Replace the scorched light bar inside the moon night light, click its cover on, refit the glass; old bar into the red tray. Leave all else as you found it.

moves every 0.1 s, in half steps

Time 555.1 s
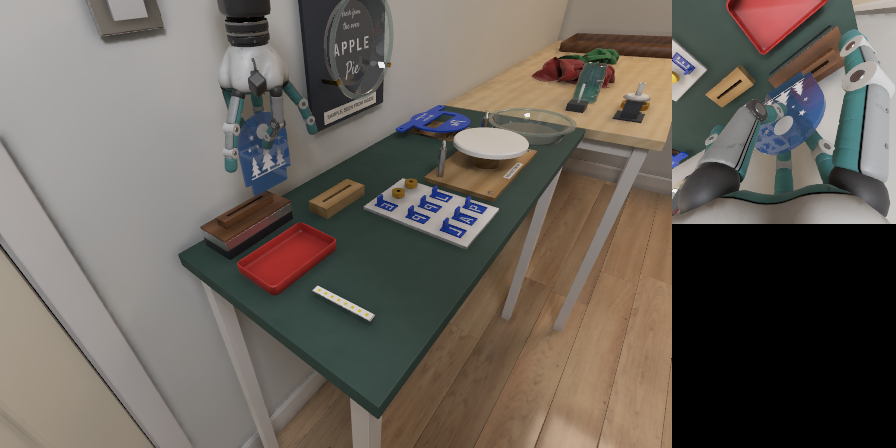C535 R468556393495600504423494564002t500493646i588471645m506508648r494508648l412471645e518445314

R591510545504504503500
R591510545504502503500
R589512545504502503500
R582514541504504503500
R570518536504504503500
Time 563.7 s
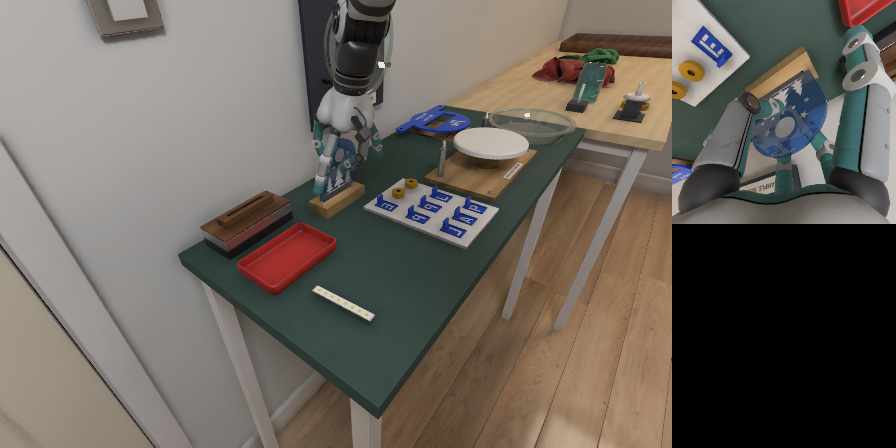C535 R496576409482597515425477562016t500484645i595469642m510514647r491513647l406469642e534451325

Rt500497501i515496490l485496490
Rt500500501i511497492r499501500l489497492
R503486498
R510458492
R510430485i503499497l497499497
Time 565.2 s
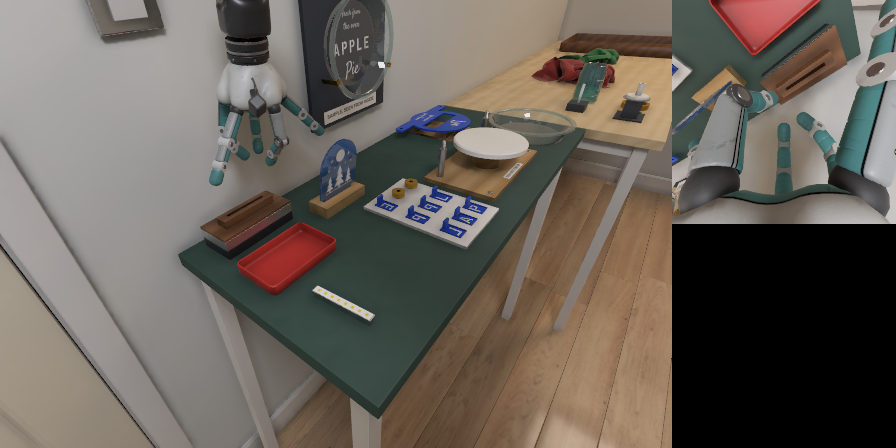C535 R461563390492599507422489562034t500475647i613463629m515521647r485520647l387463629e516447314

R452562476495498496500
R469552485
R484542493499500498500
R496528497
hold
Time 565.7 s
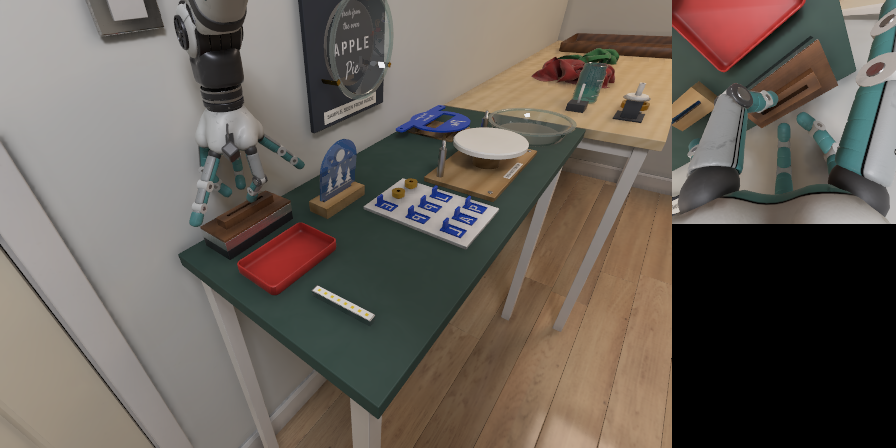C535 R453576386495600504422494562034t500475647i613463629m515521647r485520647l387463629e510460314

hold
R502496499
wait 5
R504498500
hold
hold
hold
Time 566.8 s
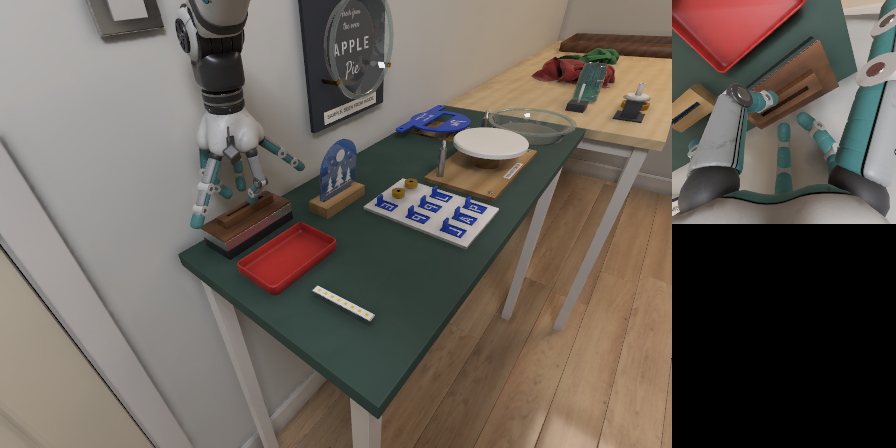C535 R453577386495600504422493562034t500475647i613463629m515521647r485520647l387463629e510460314

R503516501
R501536502499502498500t500502500m499498500r501498500
R501540502t500505500m497495500r503496500
R501528502t500505500r503496500
R502512499500500500500t500505500m496495500r503496500
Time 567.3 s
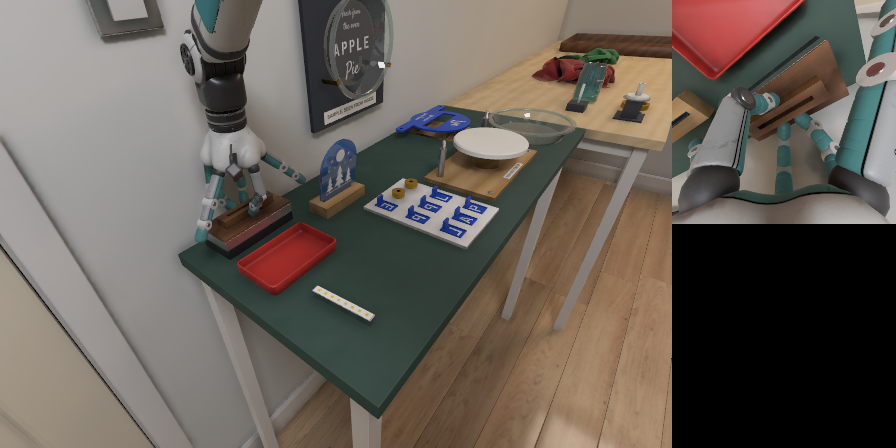C535 R453584387496600504422494562027t500478647i613463629m513518647r488518647l387463629e509467315

Rt500501499m499499499r500499499
Rt500512494i497501502m493490494r506491495l503501502
Rt500523486i494502505m488482487r512482488l506502505
Rt500530479i494502505m484476481r516477482l506502505
Ri494502505r514477483l506502505
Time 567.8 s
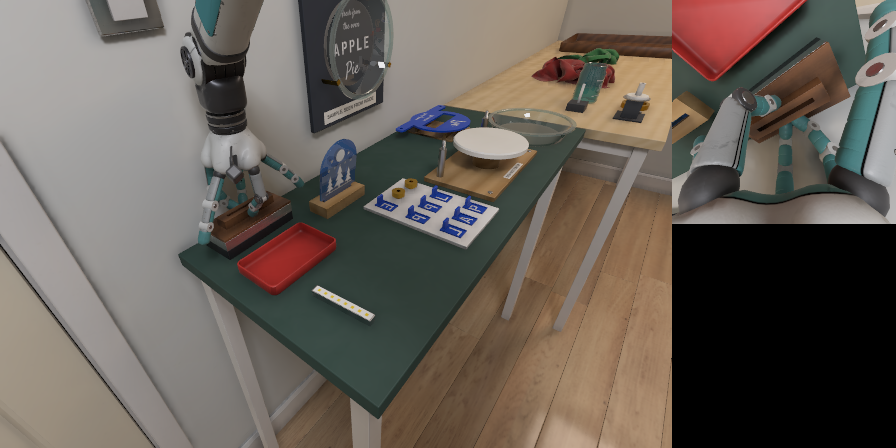C535 R453585387496600504422495562021t500481646i608465633m508516646r492517645l392465634e509468316

Ri494502505m488476483r512477484l506502505
R503492501i494502505m490476484r510477485l506502505
R503488501t500528481i494502504r510476484l506502504
R503484501i494502504m490475484r509476484l506502504
R502480499i493502504m491475484l507502504
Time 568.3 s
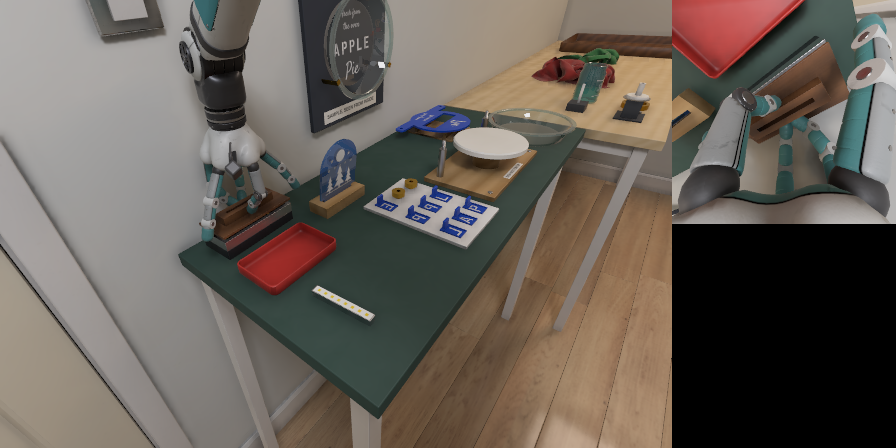C535 R453583387496600504422494562021t500481646i599468640m508516645r492516645l401468640e509467315

R503484498i493502504l507502504
R503486498i493502504m492475484r508476484l507502504
Ri494502503r508476485l506502503
hold
hold
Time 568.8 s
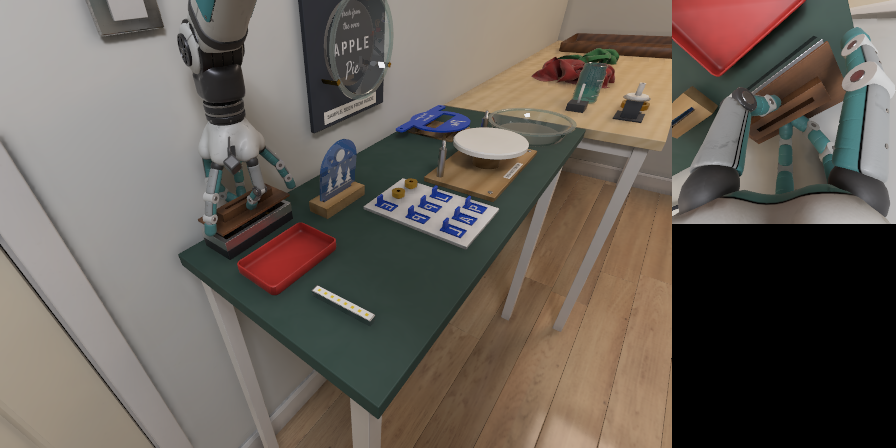C535 R453581387496600504422495562020t500480646i590471644m508516645r492516645l410471645e509465315

R511480478498504501500t500529480m493475484r507476485
R522464453498506501500
R541452434500510500500m494475485r506475485
R559454426499512498500
R576462431499514498500
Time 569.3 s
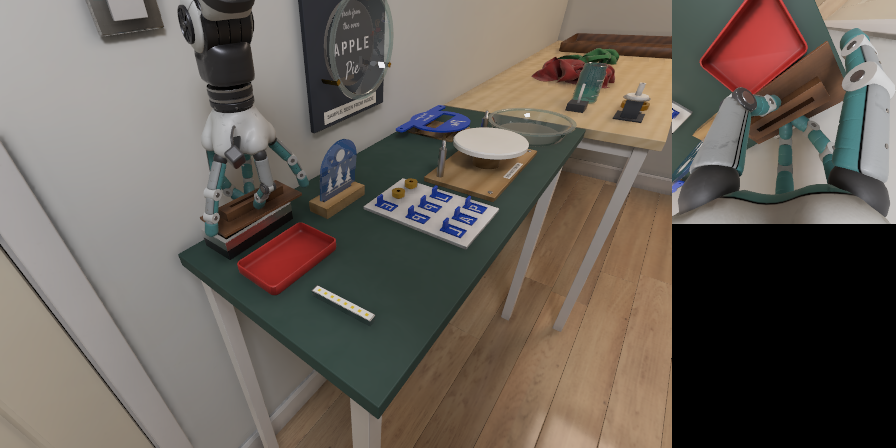C535 R460572374496600504427495568020t500480646i590471645m509516645r492516645l410471645e512445310

R591476441499514498500r505475486
R601488451497512499500
R606496457497512499500m495474485
R609504465499514498500
R608512472499514498500t500529479m496474485r504475485
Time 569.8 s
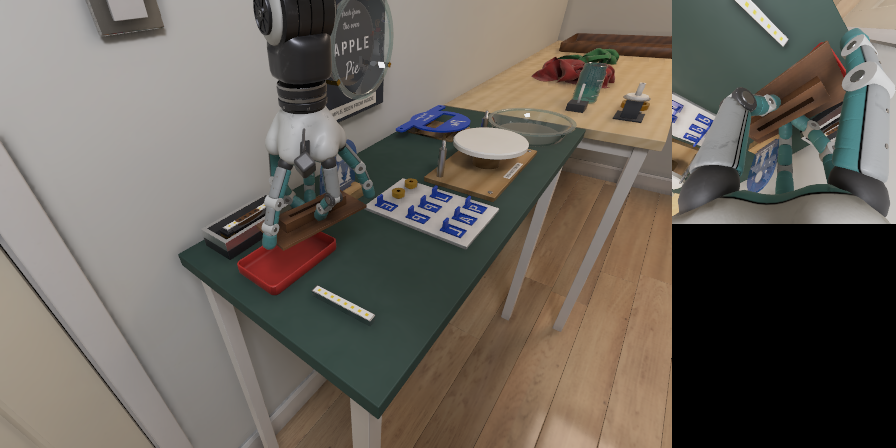C535 R489570360497600504437495577020t500480646i590471645m509515645r492515645l410471645e523427305

R602530487499512498500
R594546500499512498500
R579562515497512499500t500530479m497475486r503476486
R560568526499512498500
R540566523500510500500r502476487
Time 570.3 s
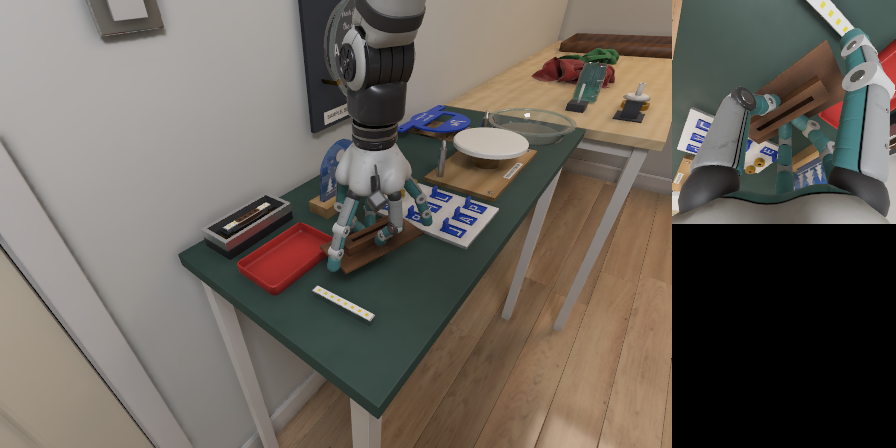C535 R509583362498600502445497583020t500479646i590471645m509514645r492515645l410471645e531433314

R524556514500508500500
R513540507
R505528502t500531478m498475487r501476487
hold
R501504497
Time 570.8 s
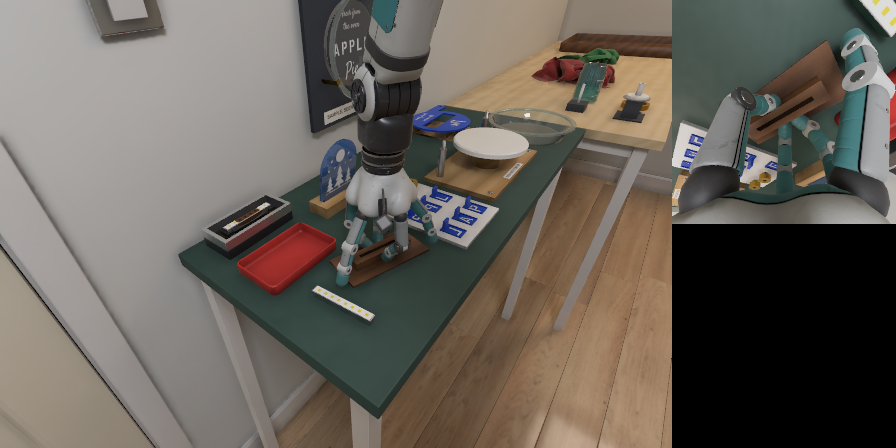C535 R512594364498600502448497585020t500479646i590471645m509515645r491515645l410471645e532441319

R501502497
Rm500475486r500476487
Rt500524485m496481490r503482491
R502502499t500509496m499494498r501494498
Rt500499500m501500500r499500500
R502504499m501500500r499500500
Rt500499500m501500500r499500500
Rt500499500m501500500r499500500
Rt500497500m502502499r498502499
Rt500493501i508498496m506506500r494505500l492498496
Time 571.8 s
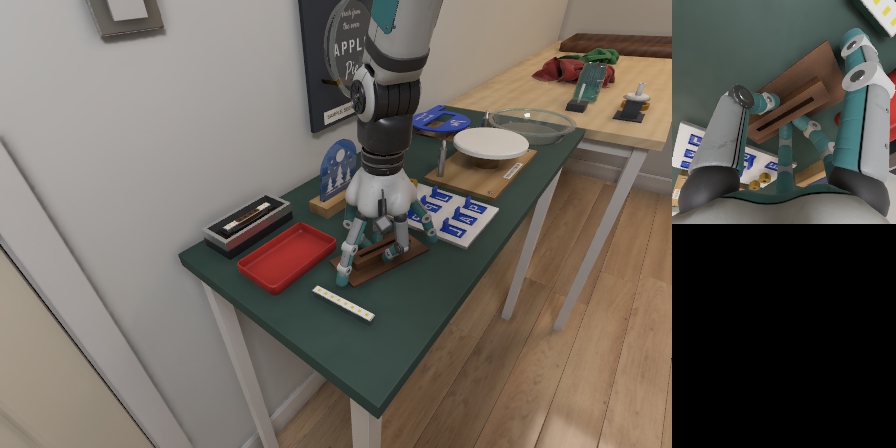C535 R512594365498600502448497585024t500478645i590471645m510517646r491517646l410471645e532441319

Rt500492501i513496492m507507500r493506500l487496492
R501488497t500491502i513496492m505504501r495504501l487496492
R501464497t500491503i512496491l487496491
R481444495500496500500t500497501i513496490m498497501r501498501l487496490
R449440490500490500500
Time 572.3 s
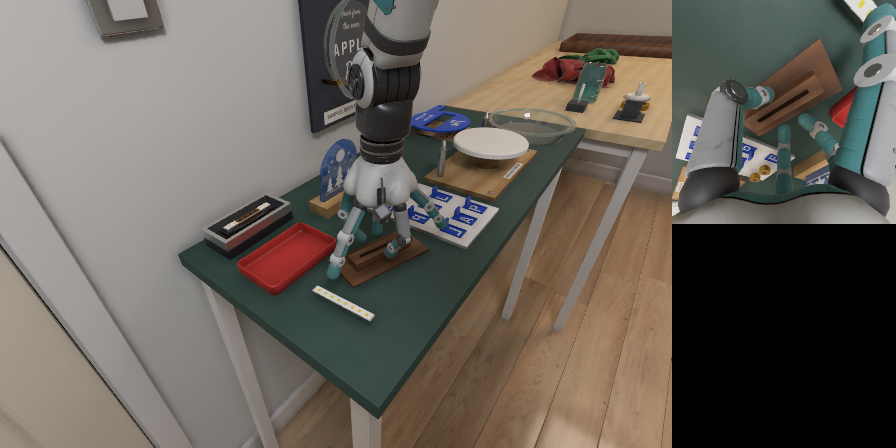C535 R511588364498600502447497585041t500468647i607466634m516522647r484522646l392465634e532436316

R422448486500488500500i506498495m497496500r502497500
R408460487499486498500t500501500m497495500r503496500l498499498
R404468492499486498500m497496500r503496500
R403476499498486501500r503496500
R404484512498486501500t500508497i499500501m496495497r503496498l501500501
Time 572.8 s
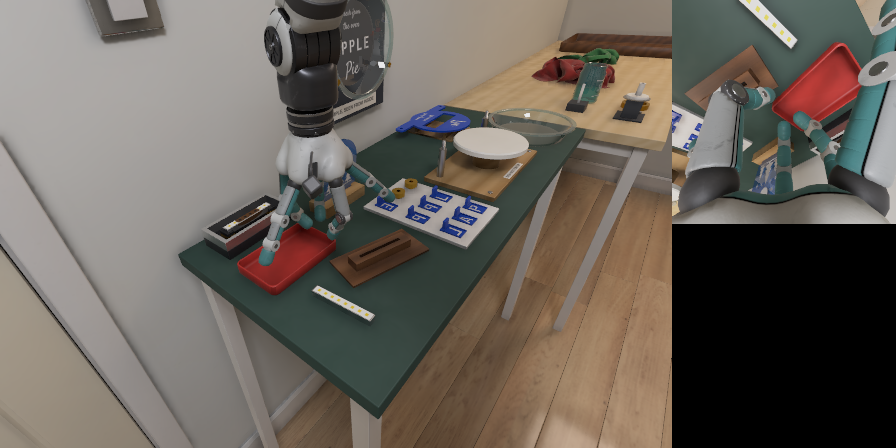C535 R489578362499600502438498578032t500469647i613464629m512517647r488517647l387464629e521434309

R408490528498486501500t500520491i495501504m490487491r509488492l505501505
R412496544500486500500t500502500i500499500m501500500r500499500l500499500
R419498556500486500500t500499503i501500499m503504502r498502502l499500499
R427498563500486500500t500496505
R438498566498488501500i501500499m502503502l499500499
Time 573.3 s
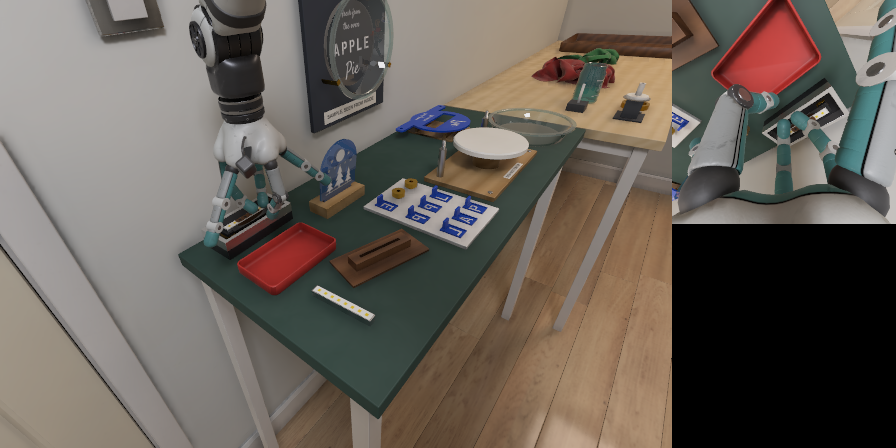C535 R463577375500600501427500568023t500477646i612464630m510514646r489514646l388464630e512449312

R447504561498490501500t500503500
R458510553501490502500t500513494i497501503m493491495r507491495l503501503
R472516536t500502500i500499500m500500501r500501501l500500499
R487522518501496502500t500504499i499500501m498497499r502498499l501500500
R498520505t500495503i501500499m503504502r497505502l498499498
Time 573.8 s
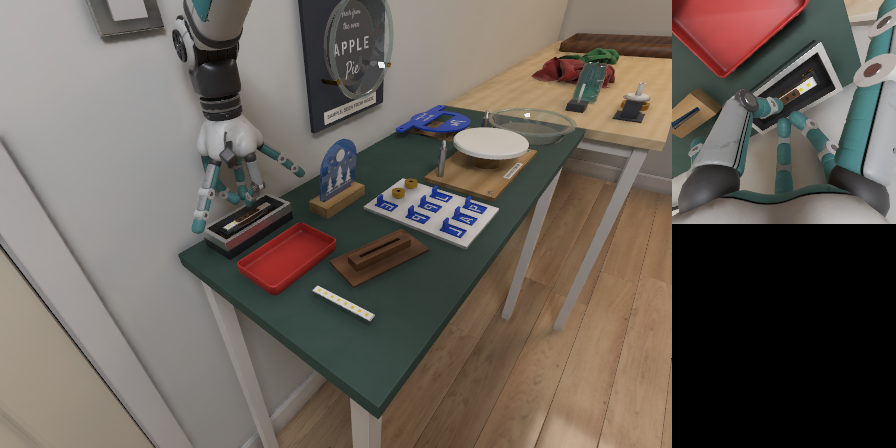C535 R453581387500600499422500563015t500484645i612463630m509512646r491512645l389464630e508469316

Rm502503501
Ri501500499
R502496499r499501501
R502498499
hold
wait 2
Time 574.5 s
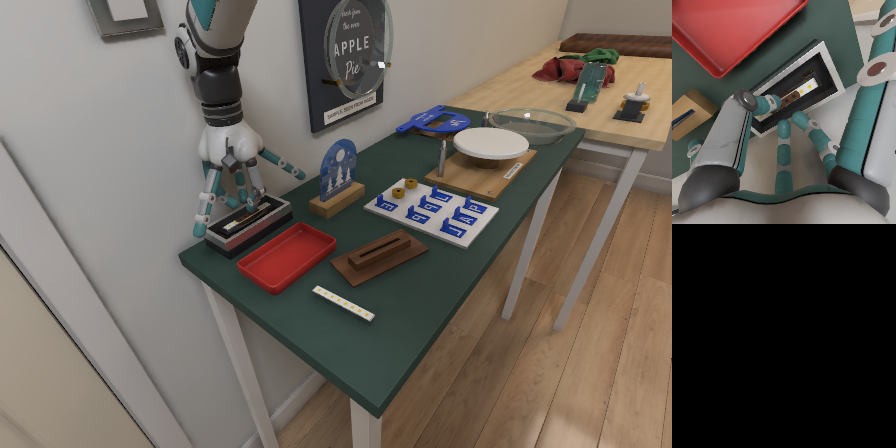C535 R453582387500600500422500563022t500481647i613464629m511515646r489515647l387463629e508471316

R502516499t500504500m498497500r502497500
R502532499t500505500m497496500r503496500
R503534496t500505500m497496500r503496500
R501522497502500499500t500505500m497496500r503495500
R502512499t500501500m497496500r503495500
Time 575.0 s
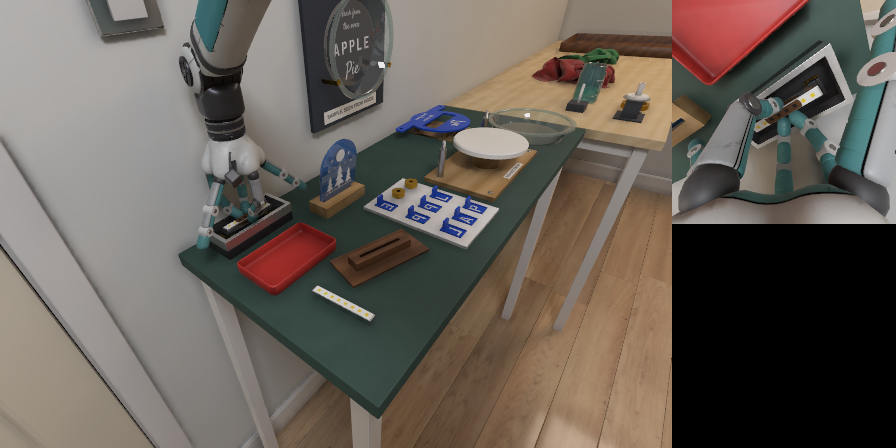C535 R453588387500600500422500563013t500485648i613464629m508512647r492512647l387463629e508476316

Rt500508496i499500501m497495497r503495497l501501501
Rt500519487i495501504m492487490r509487489l504502504
Rt500529478i494502505m487480482r514480481l506502505
Rt500530476i494502505m486478481r514478480l506502505
Ri494502505r514478482l506502505
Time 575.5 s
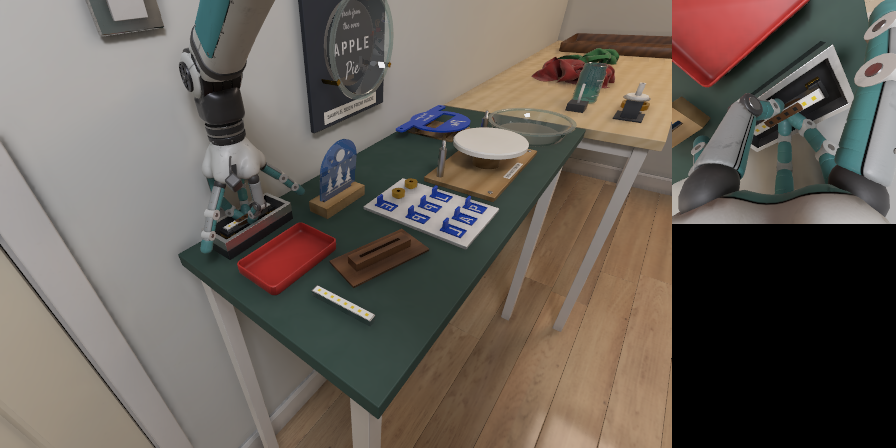C535 R453590387500600500422500563008t500487646i607465634m506510646r494510646l392465633e508477316

R502494499t500529478i494502505r513478482l506502505
R502490499i494502504l506502505
R502486499i494502504m487478482l506502504
R502480499i494502504l506502504
R502476499i493502504l505501503
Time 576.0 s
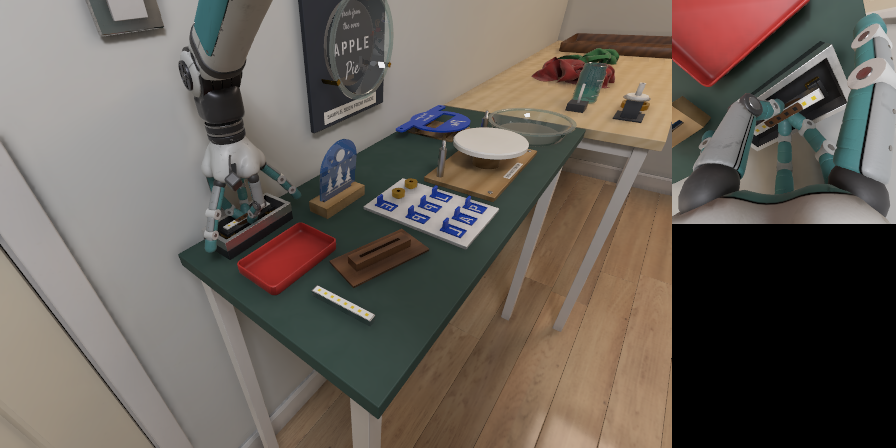C535 R453589387500600500422500563008t500487646i599468640m506510646r494510646l401468640e508476316

R502480499i493502504m488477482l506502503
R503490498
Ri495502502r512477482l504501502
Rl505501502
hold
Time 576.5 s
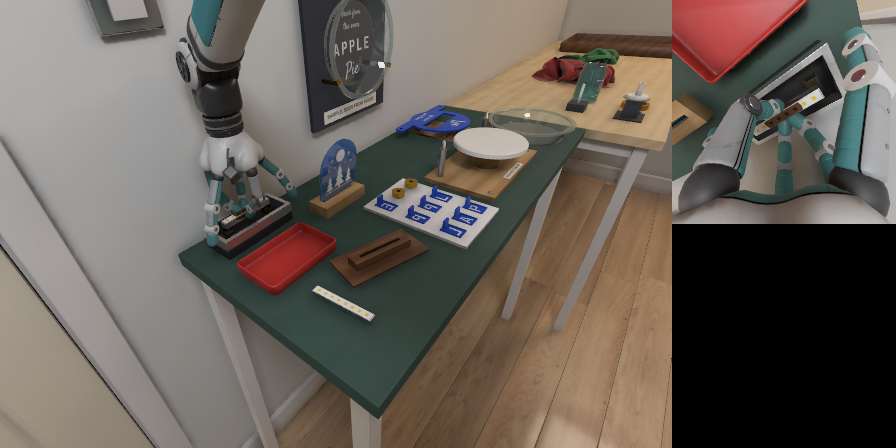C535 R452586387500600500422500563008t500487646i591470644m506510646r494510646l407470643e508474316

hold
R503488498
R505480497
R518480483
R536488466m489477482r511476482
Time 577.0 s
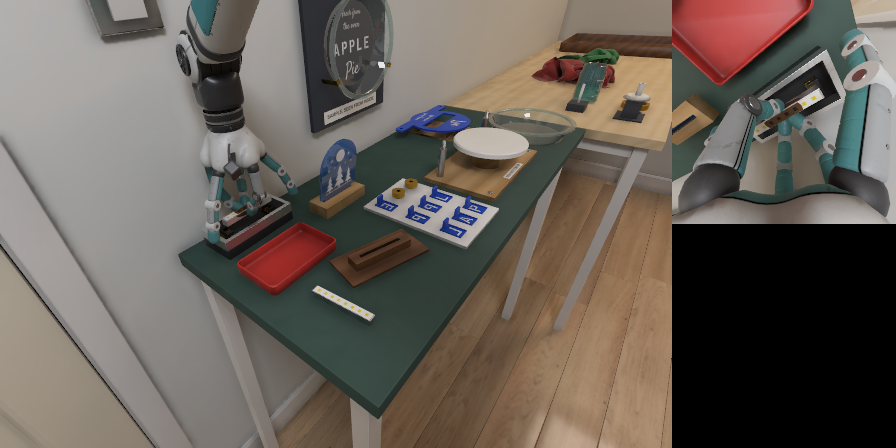C535 R454584385500600500422500563008t500487646i589471645m506510646r494510646l411471645e508469315

R552488450500502500500
R563490440
R564490437500502500500
R560494439498504501500
R552504449
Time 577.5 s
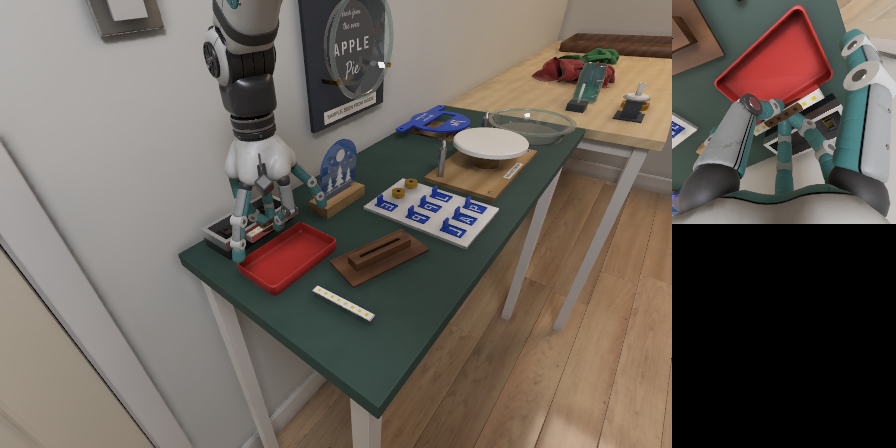C535 R468582370500600501423499564008t500487646i589471645m506510646r494510646l411471645e513447312

R540514462
R524522477
R510524492i500500501m490476482r510476482
R503516498
hold
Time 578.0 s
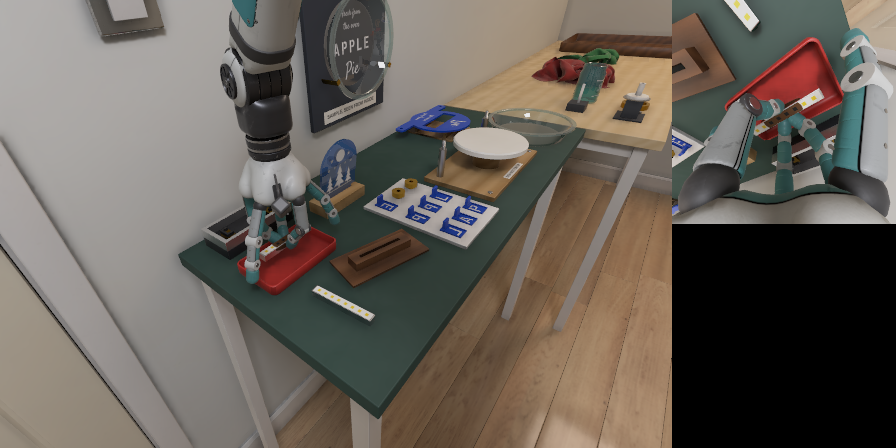C535 R474587365500600500424500565008t500487646i590471645m506510646r494510646l411471645e513446312

R503498501
hold
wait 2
R500518500
R498538501
R498542501
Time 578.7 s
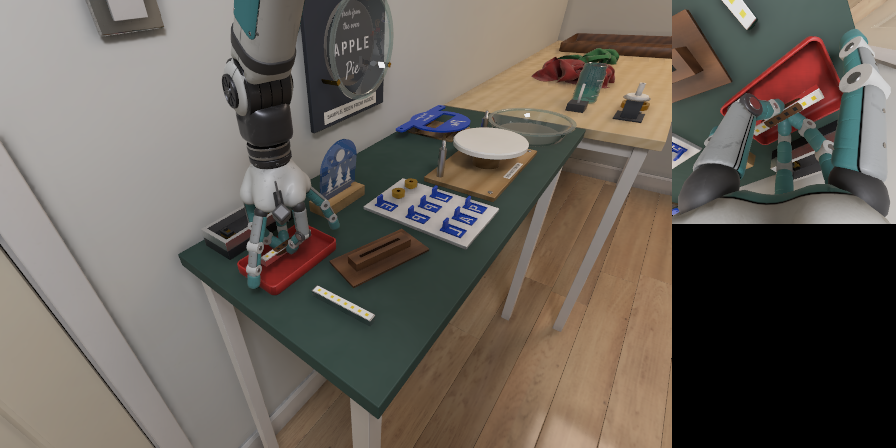C535 R473592365500600500424500565008t500487646i589471645m506510646r494510646l411471645e512450313

R499528503i500500499m491476482r509476482
R502514499
hold
hold
R502502499t500523484m493481487r507481487
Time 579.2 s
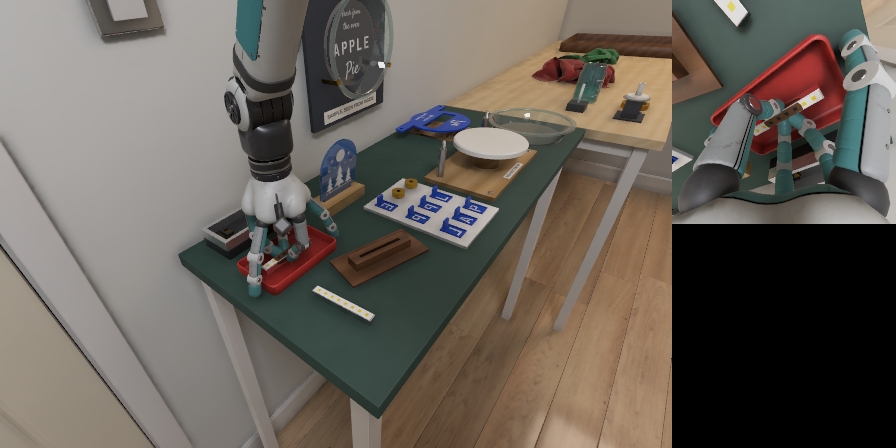C535 R473595365500600500424500565008t500487646i589471645m506510646r494510646l411471645e512453314

R502500499t500508495m498493496r502493496
Rt500499500m500501500r500501500
R503500498
Rm501500500r499500500
Rt500499500m501500500r499500500
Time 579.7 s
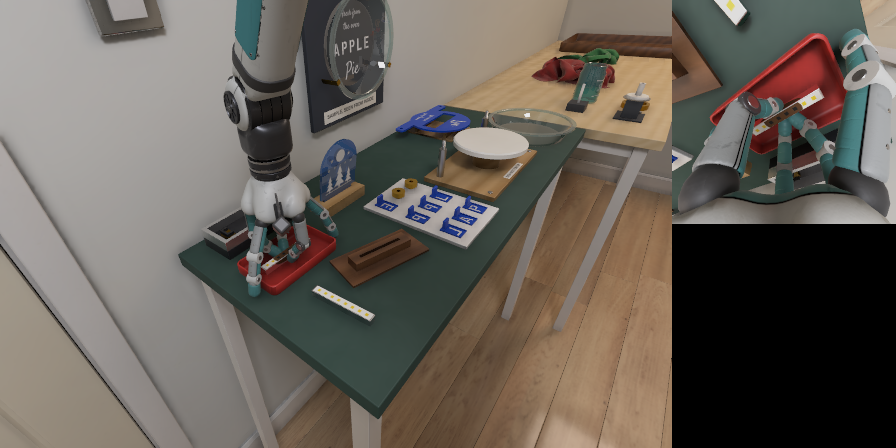C535 R473595366500600500424500564012t500485646i589471645m507512646r493512646l411471645e512453314

Rt500497500i501500500m502502500r498502500l498500499
Rt500496499m503503499r497503499
Rm503503499r497504499
R503490498t500496500m503503500r497503500
R503464498500498500500m501501501r499501501
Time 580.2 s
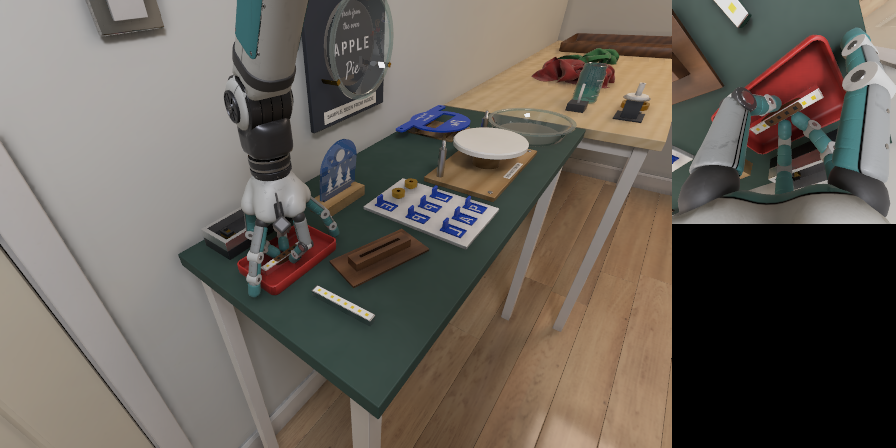C535 R473594365500600500424500564022t500480645i590471644m510515645r490515645l409471644e512453314

R505448497502492499500t500500501i508497495r499500501l492497496
R510456490500478500500i515495491m500500501l488496493
R517474481500466500500t500499501i516495490m502502501r498502501l487496492
R522484478500462500500i514495490m502502500l488496491
R523488476500462500500t500498500i509497493m502502500l490497493
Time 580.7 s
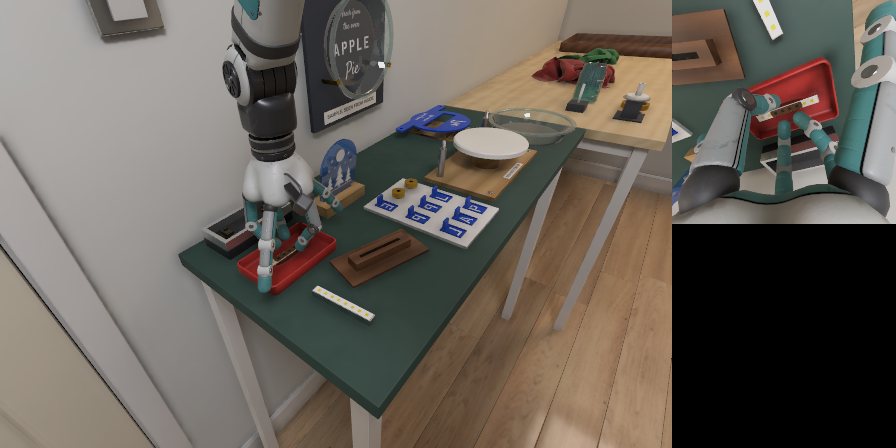C535 R476586361500600500410500543025t500479647i608465633m512517647r488517647l394466635e514443311

R523490476500462500500i506498495r499501500l492497494
R522492474500462500500
R523494476500462500500
R525494475500462500500l499500499
R525494475500464500500
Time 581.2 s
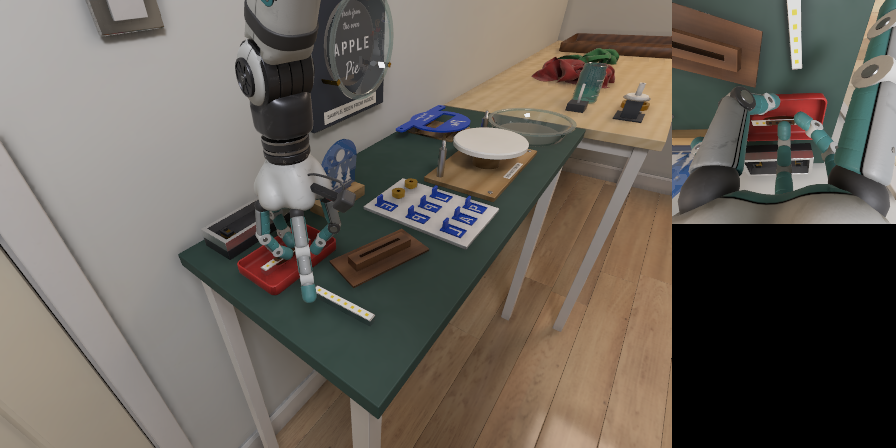C535 R482584355500600501400500509027t500478646i613464630m513518647r488518647l389464631e516437308

R524494473500464500500
R522496474500462500500l498499498
R522496474499462498500
R524496473499462498500
R522494474500462500500l499500499
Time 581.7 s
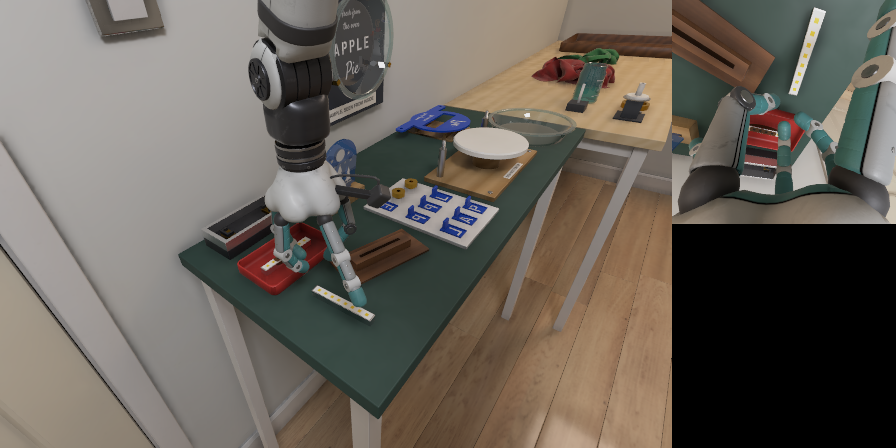C535 R488583348500600501404501473027t500478646i613464630m513518647r488518647l387463629e518433306

R525496475498462501500
R525496475500462500500
R525498475500464500500
R522498474500462500500l498499498
R522498474500462500500
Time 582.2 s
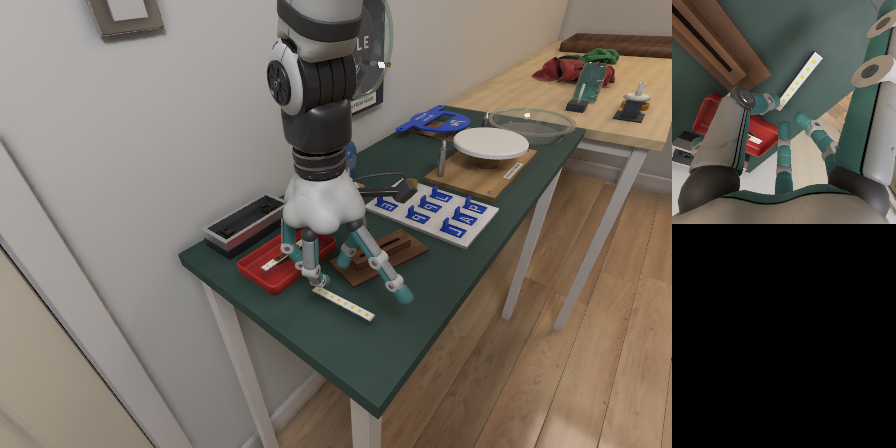C535 R493583341500600500419500441027t500478646i613464630m513518647r488518647l388464630e520429304

R524500473500462500500
R525506475500462500500l499500499
R521512479500466500500
R513518486500476500500
R508520493500486500500
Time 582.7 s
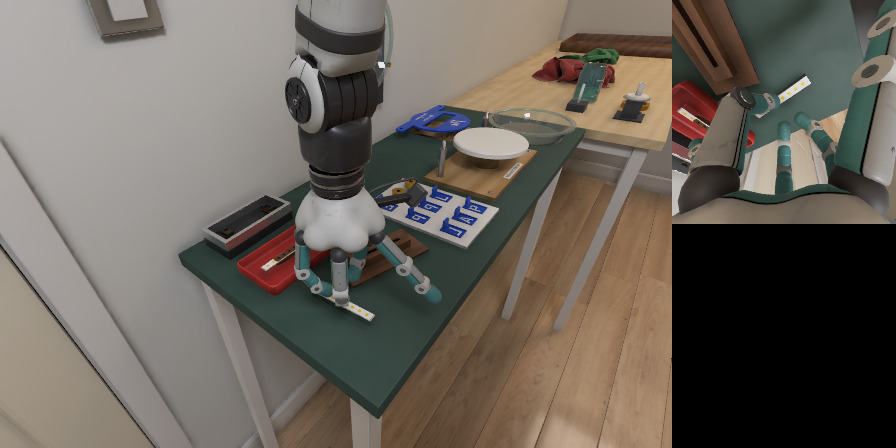C535 R498586336500600501439500420027t500478646i613464630m513518647r488518647l387463629e520428304

R503512498
hold
hold
hold
hold
R490508508t500502500m499498500r501498500
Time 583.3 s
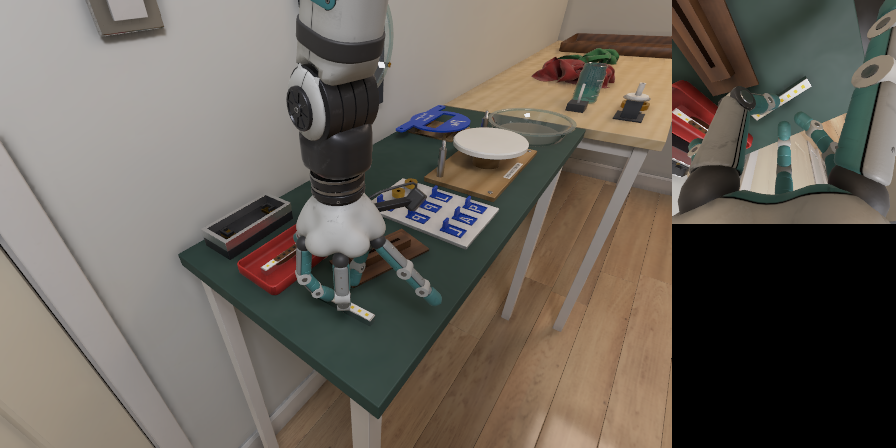C535 R497587336500600501440501420027t500478646i613464630m513518647r488518647l387463629e520430305

R481520515t500504500m497496500r503496500
R484530513t500504500r503496500
R494534506498498501500t500504500m497496500r503496500
R500530500t500504500m497496500r503495500
R502520499t500504500m497496500r503495500
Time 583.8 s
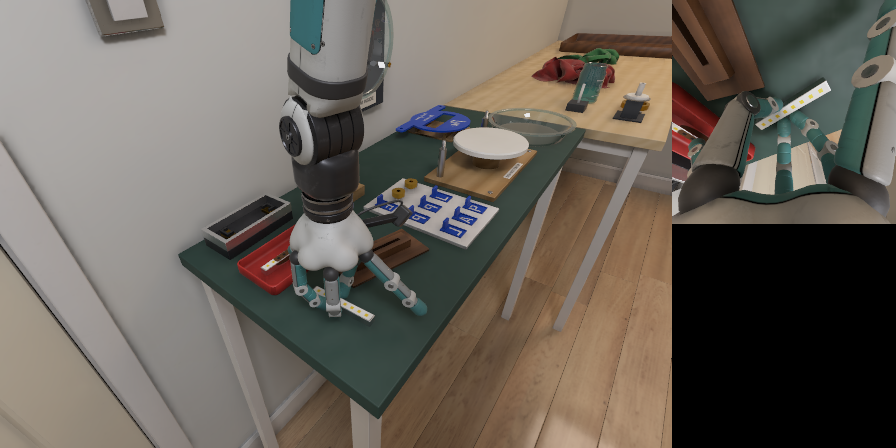C535 R494596338500600500441500419015t500484647i613464630m509513647r491512647l387463629e516437308

R502510499m497495500r503495500
R502506499t500505497m497495497r503495497l501500501
Rt500519488i498501502m490487490r509487490l504501503
Rt500529478i495502505m485479481r515479481l506502505
Rt500532475i493502506m484477479r516476479l506502505
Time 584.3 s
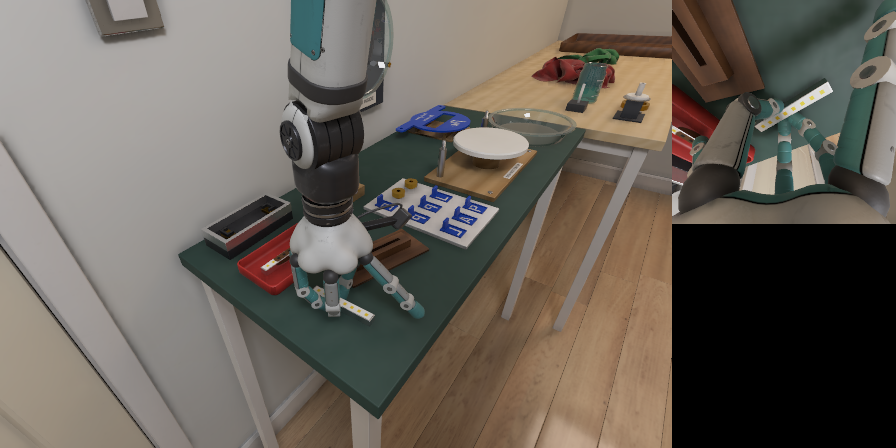C535 R494596338500600500441500419009t500486646i611464631m506510646r494510646l391464632e516438309

R503504498i493502506l506502505
Rt500530476i494502505m486478480l506502505
Ri494502505l506502505
R503500498r514477480l506502504
R504478500500504500500t500530477l506502504
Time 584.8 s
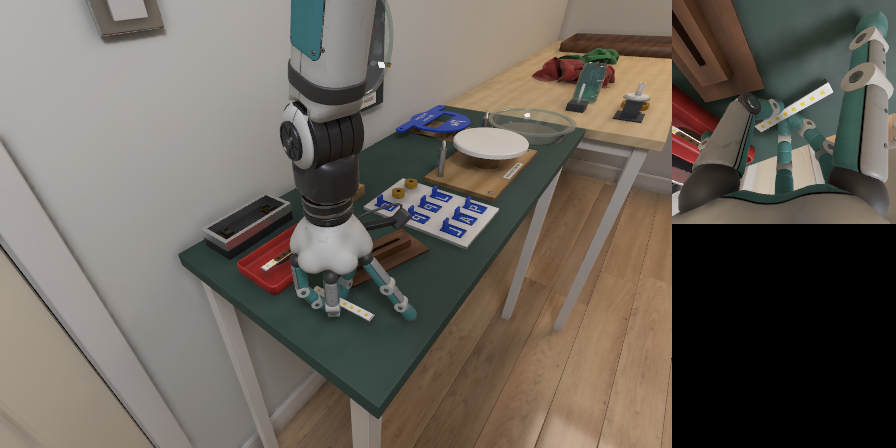C535 R494596338500600500441500419008t500486645i602467639m506510645r494510646l399467639e516438309

R499456503500510500500m487477481l506502504
R490450515502520499500t500530476i499500501r514476480l506502503
R481458527502532499500
R474466535501538502500
R470472537501538502500l504501502
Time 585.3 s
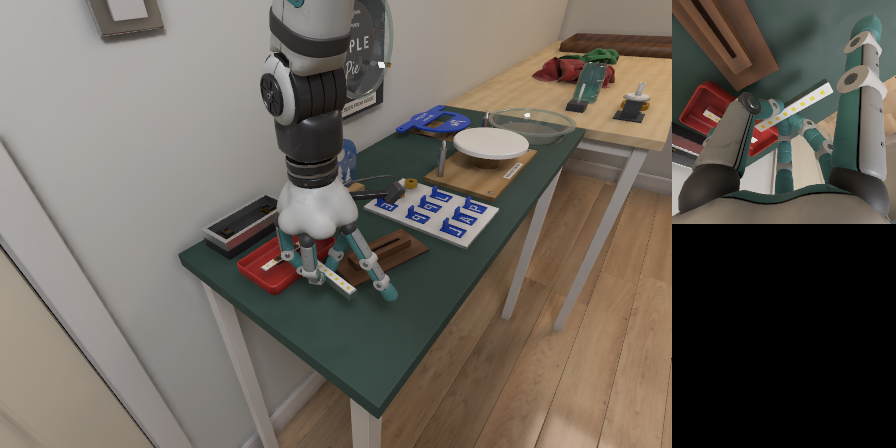C535 R490586343500600501425500434008t500486645i599468641m506510645r494510646l407470643e518432306

R469474540501538502500
R468476541501538502500
R469480543501536502500
R469484543503536501500
R468486541502538499500
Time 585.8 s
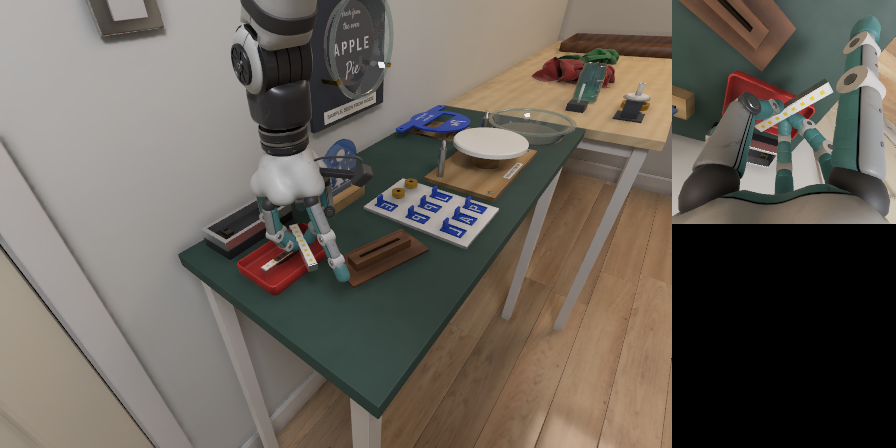C535 R480580356500600502405501468008t500486645i598468641m506510645r494510646l410471645e517434306

R468488541501538502500m488477481r513475480
R467492543501538502500
R468494545503538501500
R467496543503536501500
R466498542501536502500
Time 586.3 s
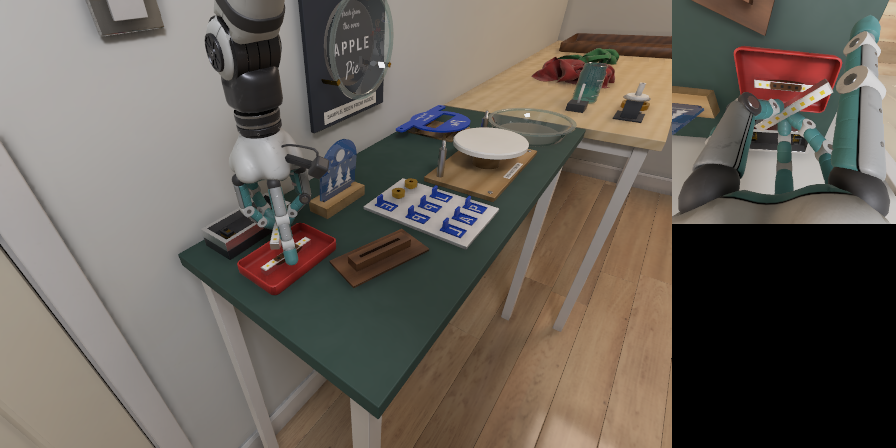C535 R471579368500600503400500502008t500486645i598468641m506510645r494510646l410471645e514441309

R468498541501538502500
R467498543503538501500
R467498543503538501500
R467498543502536503500m489476481r512475480
R467498543502536503500
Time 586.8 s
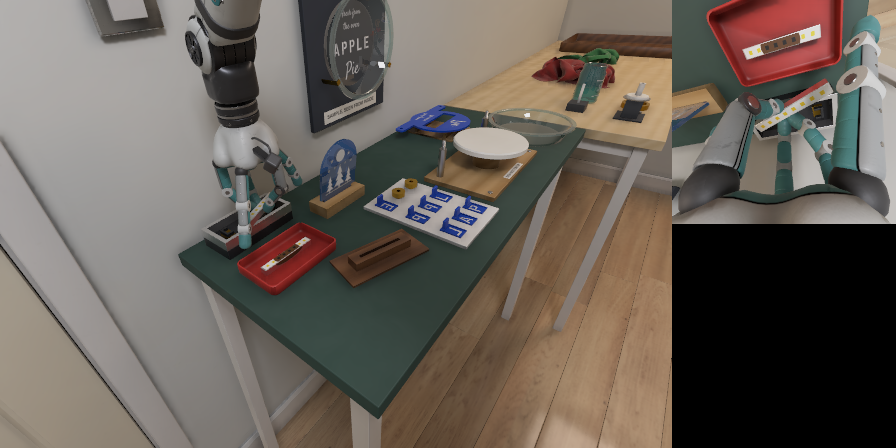C535 R461579380500600504407499537008t500486645i598468641m506510645r494510646l410471645e511452313

R467500543503538501500
R468508541503538501500
R472516536501534502500
R483524523501524502500
R496526509501512502500
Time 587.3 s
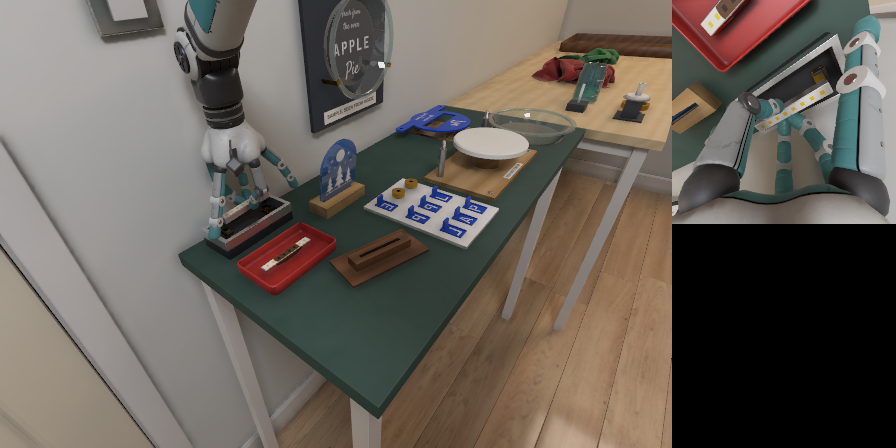C535 R454583389502600505421498561008t500486645i598468641m506510645r494510646l410471645e508469315

R501516502501504502500
Rm490476481r511474480
hold
hold
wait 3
R504500500507500508500
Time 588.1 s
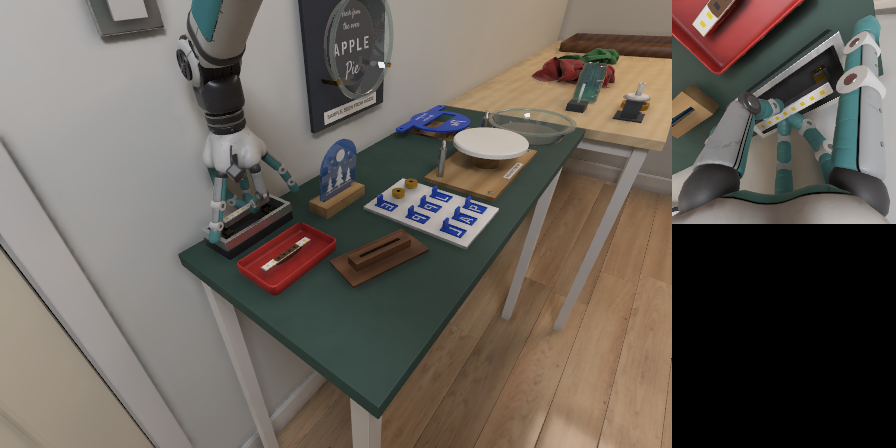C535 R454585389501600506422497562008t500486645i598468641m506509645r494509646l410471645e508472316

R506502499513500516500
R508502498517500518500
R507504496513498516500m491476482r510474481
R505504497508498510500
R503504498
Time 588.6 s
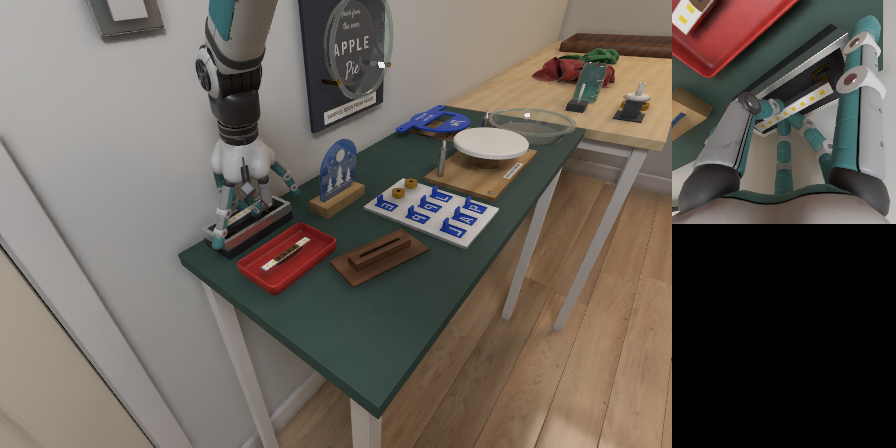C535 R454587389489598516423481561008t500486645i598468641m506509645r494509646l410471645e510461315

R500502496
R499502494498500501500
R500502496496500505500
R503504498492500507500
R509502495
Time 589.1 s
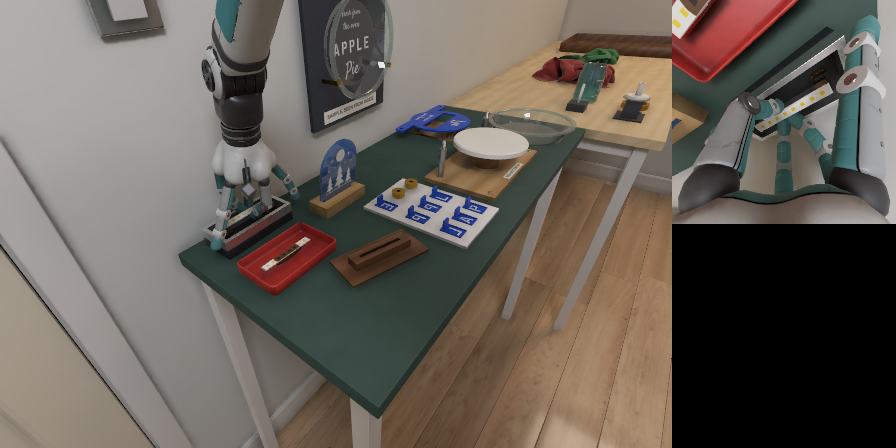C535 R454588388486598514423480561008t500486645i598468641m506509645r493509646l410471645e510462316

R512502493497500502500
R509502495496500497500t500531474m492475482
R507506496493500492500
R502512499490500485500
R497518504486500483500t500530476r509474480
